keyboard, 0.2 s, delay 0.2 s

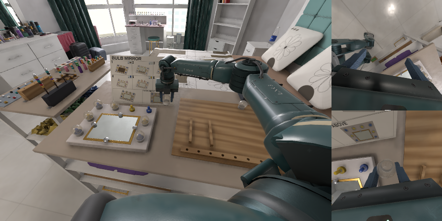R 5 418 557, -2 99 13, 100 2 -1, 45. L -413 248 28, 0 100 1, -50 -1 86, 110. Base. Head -26 42. Camera 1334, 0 67 74, 100 0 0

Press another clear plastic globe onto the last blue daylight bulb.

R> a31 f2 s2 x11
